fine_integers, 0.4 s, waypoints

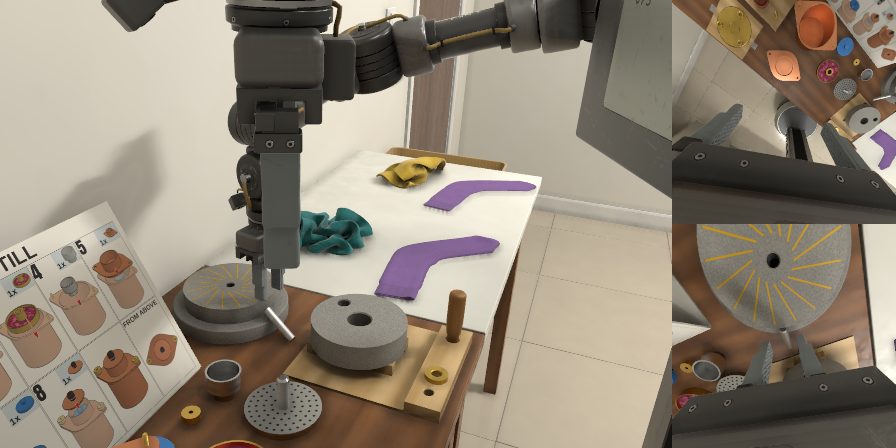R 591 -236 93, 1 0 -100, -61 -80 0, 34. L 561 295 463, 0 0 -100, 0 -100 0, 110. Base. Camera 557 681 626, -8 -91 -41, -100 7 2
59083,-23566,9263,-29751,10053,-95,3400,56082,29450,46290,31415,-1,-2,11000,0,0,0

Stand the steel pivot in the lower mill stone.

59063,-23575,4338,-29702,10201,-26,3400,56078,29456,46289,31417,-3,7,11000,-22,0,-4
